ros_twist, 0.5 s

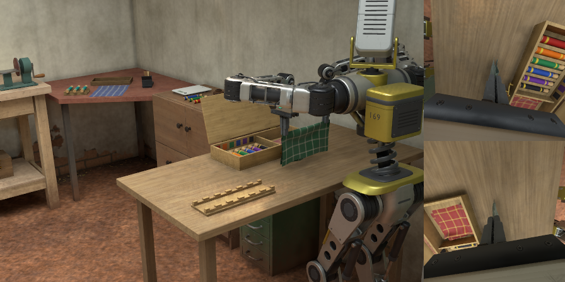R 416 -133 157, -1 0 -100, -99 -13 1, 2. L 383 109 157, -1 0 -100, 99 13 -1, 2. Base. Camera -1274 1376 833, 83 -46 -32, -50 -86 -4

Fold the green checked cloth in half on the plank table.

right_twist: {linear: {x: 0.039, y: 0.025, z: 0.005}, angular: {x: 0.00, y: 0.00, z: 0.00}}
right_gripper: {position: 0.003}
left_twist: {linear: {x: 0.040, y: 0.025, z: 0.006}, angular: {x: 0.00, y: 0.00, z: 0.00}}
left_gripper: {position: 0.003}
cmd_vel: {linear: {x: 0.000, y: 0.000}, angular: {z: 0.000}}
